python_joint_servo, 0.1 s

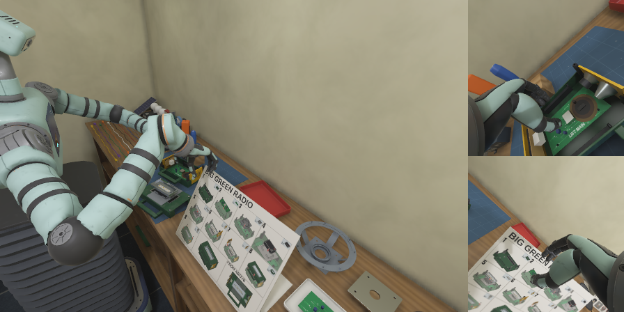R joints 23 73 4 118 96 -100 62, 453 -380 322, 7 0 -100, 100 2 7, 38, tips 13 14 105, 18 64 105, 4 65 105. L joints 61 27 -67 86 59 -103 123, 538 70 93, 1 0 -100, -93 -35 -1, 38, tips 13 -14 105, 17 -65 106, 3 -65 105. Torso joints 329. Base. Camera 207 -927 738, 47 72 -51, 85 -53 4
right.servo_j([0.404, 1.278, 0.069, 2.061, 1.670, -1.747, 1.076])
right.gripper.move(0.038)
right.move_thumb(0.013, 0.014, 0.105)
right.move_index(0.018, 0.064, 0.105)
right.move_middle(0.004, 0.065, 0.105)
left.servo_j([1.072, 0.474, -1.175, 1.497, 1.030, -1.805, 2.152])
left.gripper.move(0.038)
left.move_thumb(0.013, -0.014, 0.105)
left.move_index(0.017, -0.065, 0.106)
left.move_middle(0.003, -0.065, 0.105)
torso.move(0.329)
base.move(0.000, 0.000, 0.000)

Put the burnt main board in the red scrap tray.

left.servo_j([1.050, 0.449, -1.195, 1.446, 0.981, -1.748, 2.132])
left.gripper.move(0.039)
left.move_thumb(0.013, -0.013, 0.105)
